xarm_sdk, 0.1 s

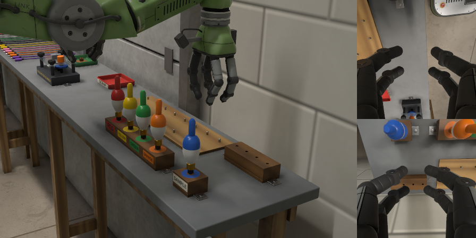R 507 -215 180, 0 1 -100, 0 100 1, 24, tips 18 -20 147, 18 20 146, -18 19 146, -18 -20 146. L 395 238 178, 0 0 -100, -99 13 0, 42, tips 19 29 147, 18 -29 147, -18 -29 146, -18 29 147. Base. Camera -74 -1001 500, 50 79 -36, 85 -53 2
right.set_servo_cartesian([507.0, -215.4, 180.0, 179.5, -0.2, -180.0])
right.set_gripper_position(164)
right.move_thumb(18.1, -20.3, 146.7)
right.move_index(18.4, 20.0, 146.3)
right.move_middle(-18.4, 19.4, 146.3)
right.move_ring(-18.4, -20.1, 146.4)
left.set_servo_cartesian([394.6, 237.6, 178.1, -179.9, 0.1, -97.6])
left.set_gripper_position(282)
left.move_thumb(18.6, 28.8, 146.6)
left.move_index(18.4, -29.0, 146.8)
left.move_middle(-18.4, -28.7, 146.4)
left.move_ring(-18.4, 28.7, 146.6)
base.move(0.0, 0.0, 0.0)

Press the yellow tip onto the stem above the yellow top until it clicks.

right.set_servo_cartesian([512.5, -237.6, 178.0, 179.9, 0.0, -180.0])
right.move_index(18.4, 19.5, 147.1)
right.move_middle(-18.4, 18.8, 146.3)
right.move_ring(-18.4, -19.9, 146.3)
left.set_servo_cartesian([394.7, 237.6, 177.9, -179.9, 0.1, -97.7])
left.set_gripper_position(281)
left.move_thumb(18.6, 29.6, 146.5)
left.move_index(18.4, -29.1, 146.8)
left.move_middle(-18.4, -28.2, 146.3)
left.move_ring(-18.4, 28.6, 146.7)
base.move(-0.1, -0.1, 0.0)
